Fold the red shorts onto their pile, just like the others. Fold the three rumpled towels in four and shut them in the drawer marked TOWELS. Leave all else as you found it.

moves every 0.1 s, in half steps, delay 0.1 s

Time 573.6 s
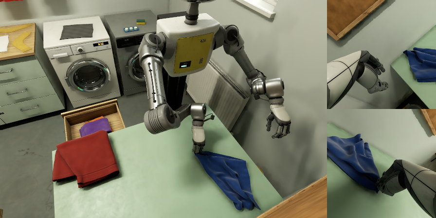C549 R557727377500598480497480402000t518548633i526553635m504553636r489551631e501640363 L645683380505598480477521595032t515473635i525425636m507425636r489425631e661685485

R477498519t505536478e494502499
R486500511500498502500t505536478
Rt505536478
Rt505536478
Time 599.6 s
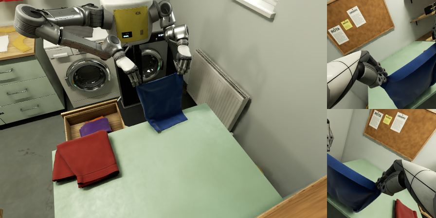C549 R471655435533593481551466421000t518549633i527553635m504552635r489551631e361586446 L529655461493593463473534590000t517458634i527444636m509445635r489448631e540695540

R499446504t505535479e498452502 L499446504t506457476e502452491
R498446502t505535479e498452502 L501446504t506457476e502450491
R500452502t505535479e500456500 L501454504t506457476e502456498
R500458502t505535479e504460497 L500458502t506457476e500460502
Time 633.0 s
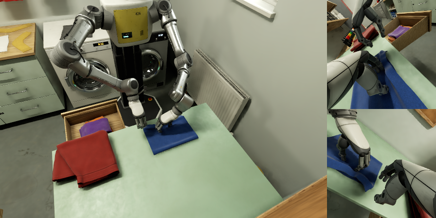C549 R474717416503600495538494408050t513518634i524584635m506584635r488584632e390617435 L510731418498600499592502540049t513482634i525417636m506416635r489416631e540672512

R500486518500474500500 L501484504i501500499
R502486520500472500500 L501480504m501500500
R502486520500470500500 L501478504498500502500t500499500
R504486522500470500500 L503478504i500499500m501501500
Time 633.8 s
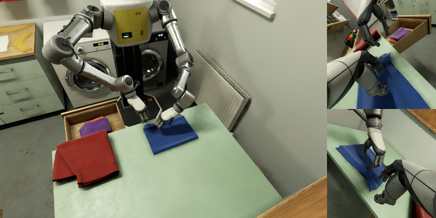C549 R475713423504600496571495430050t513518634i524584635m506584635r488584632e384611436 L511725418498600499592503540050t513482634i525416636m507416635r489416631e542671513

R508488521500470500500 L500480502
R510488520500470500500 L503480504500500502500
R512490520502470500500 L503480504
R512492522502470500500 L505480503
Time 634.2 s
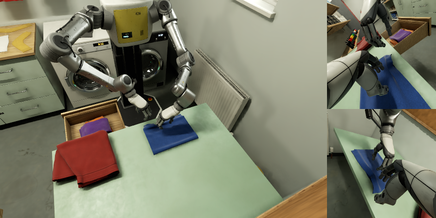C549 R477711427504600497584495447050t513518634i524584635m506584635r488584632e382609436 L511721418497600499592503540050t513482634i525416636m507417635r489416631e543670513

R514490522500470500500 L504480501
R514490522500470500500 L504482501
R517492523500470500500 L505482503
R517492525500470500500 L505482503
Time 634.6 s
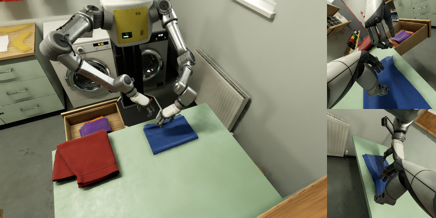C549 R480709431505600498593495464050t513518634i524584635m506584635r488584632e383607436 L512718418497600499592503540050t513482634i525416636m507417635r489416631e545669512

R521492522500470500500 L505482503
R523490522500470500500 L506482501
R523492524502470502500 L506482501
R523492526500470502500 L506480501
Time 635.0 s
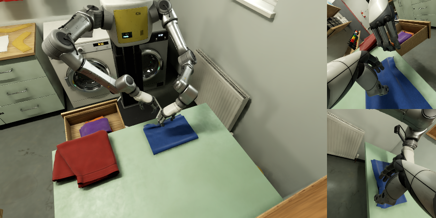C549 R484708436505600499599495488050t513518634i524584635m506584635r488584632e388605436 L513714418497600499592503540050t513482634i525416636m507417635r489416631e546668512

R525492526500470500500 L507480503
R527494525500470500500 L509480502
R529492525500470500500 L509482502
R530494527500470500500 L508482500
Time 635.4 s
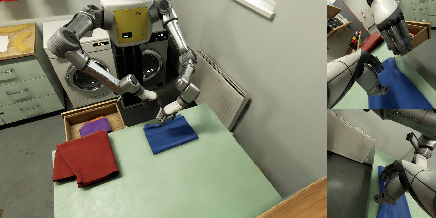C549 R489707440504600500599496509050t513518634i524584635m506584635r488584632e395603436 L514710418497600499592503540050t513482634i525416636m507417635r489416631e547666512

R529494525500470502500 L508484500
R527494523500472502500 L506484501
R525496522500476500500 L507486503
R520498519502482500500 L505488503
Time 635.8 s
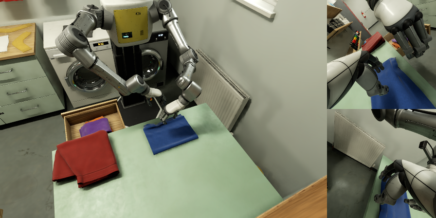C549 R495706444503600501596497528050t513518634i524584635m506584635r488584632e404601436 L516708417497600499592503540050t513482634i525416636m507417635r489416631e548665511

R514496511500488500500e518512500 L502490502
Re510510500
hold
hold
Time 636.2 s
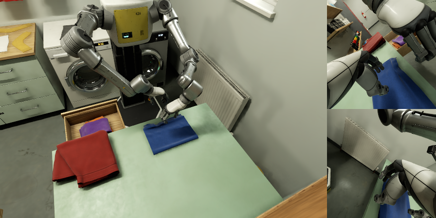C549 R499705447503600501592497540050t513518634i524584635m506584635r488584632e408602437 L517706417497600499592503540050t513482634i525416636m507417635r489416631e549664511

hold
hold
B502500500
B510500499
B521500497
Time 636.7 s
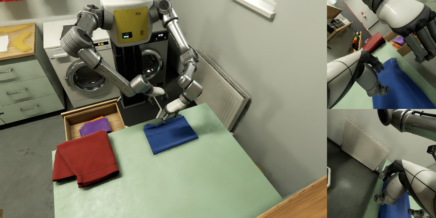C549 R499705447503600502592497540050t513518634i524584635m506584635r488584632e408602436 L517706417497600499592503540050t513482634i525416636m507417635r489416631e549664511

B531500496
L501506496500500500500 B537500496
B540500496
B539500495
